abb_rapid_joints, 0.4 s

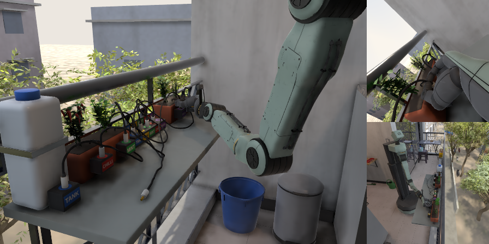R joints 26 13 88 15 -18 71, 761 -260 88, 95 27 -12, 28 -96 0, 0, tips 24 46 128, 25 63 129, 8 54 76, -13 52 67. Torso joints 536. Base. Camera -155 613 371, 68 -68 -28, -70 -71 0
MoveAbsJ [25.7,13.5,88.1,15.5,-17.6,70.8], vmax, fine, tool0;
g_MoveTo 0.0;
Set_thumb [24.0,46.1,127.6];
Set_index [25.5,63.4,129.0];
Set_middle [8.5,54.2,75.9];
Set_ring [-13.4,52.2,67.4];
Set_torso [535.6];
Set_base [0.0,0.0,0.0];

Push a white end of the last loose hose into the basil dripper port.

MoveAbsJ [25.9,13.4,88.6,17.2,-17.6,69.5], vmax, fine, tool0;
Set_thumb [23.9,59.1,120.8];
Set_index [27.3,53.4,123.1];
Set_middle [8.5,53.2,78.9];
Set_ring [-13.4,50.2,70.4];
